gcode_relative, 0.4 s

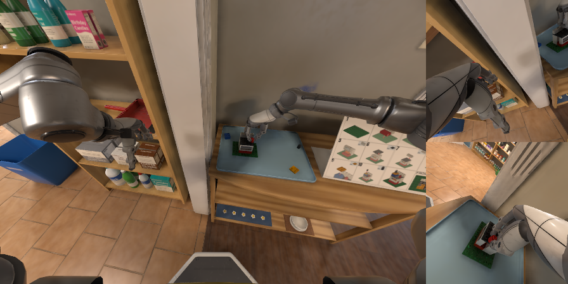R 628 -189 97, 1 2 -100, 13 99 2, 4, tips 16 37 134, 26 62 136, 6 54 133, -12 47 60. L 432 225 230, 0 0 -100, -100 0 0, 104, tips 9 10 133, 25 -112 135, 6 -113 135, -11 -113 131. Base. Camera 136 0 565, 70 0 -71, 0 -100 0

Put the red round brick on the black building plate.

T1 G91 G1 X-0.1 Y-0.3 Z2.8 A0.0 B0.0 C0.0 S8.3
T1 M100 (thumb) -1.0 -15.4 4.7
T1 M100 (index) 2.6 12.5 4.1
T1 M100 (middle) 0.2 2.3 0.6
